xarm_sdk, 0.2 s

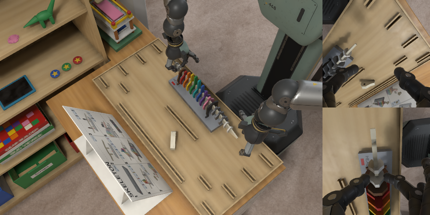R 475 -186 121, -3 9 -100, -100 4 3, 20, tips 0 -19 145, 23 81 144, 0 19 146, -23 79 144. L 533 238 202, 11 -13 -98, 76 65 0, 60, tips 0 40 145, 23 -102 129, 0 -38 146, -23 -103 129. Base. Camera 971 438 1258, -25 -40 -88, -79 61 -5
right.set_servo_cartesian([474.9, -186.0, 121.0, 178.3, 4.8, -92.4])
right.set_gripper_position(137)
right.move_thumb(0.0, -18.8, 144.8)
right.move_index(23.0, 80.7, 144.3)
right.move_middle(0.0, 19.2, 146.5)
right.move_ring(-23.0, 79.0, 144.5)
left.set_servo_cartesian([533.5, 238.1, 201.9, -180.0, 10.0, 130.4])
left.set_gripper_position(403)
left.move_thumb(0.0, 39.9, 144.9)
left.move_index(23.0, -102.3, 129.2)
left.move_middle(0.0, -37.7, 146.5)
left.move_ring(-23.0, -102.6, 129.2)
base.move(0.0, 0.0, 0.0)

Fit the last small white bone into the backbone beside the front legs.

right.set_servo_cartesian([475.0, -185.9, 116.3, 178.3, 4.8, -92.4])
right.set_gripper_position(26)
right.move_thumb(0.0, -6.6, 140.5)
right.move_index(23.0, 80.6, 144.4)
right.move_middle(0.0, -0.8, 139.1)
right.move_ring(-23.0, 78.7, 144.6)
left.set_servo_cartesian([533.5, 238.4, 201.7, -179.9, 10.1, 130.4])
left.set_gripper_position(412)
left.move_thumb(0.0, 40.7, 144.9)
left.move_index(23.0, -102.2, 129.1)
left.move_middle(0.0, -38.0, 146.5)
left.move_ring(-23.0, -102.1, 129.1)
base.move(0.0, 0.1, 0.0)
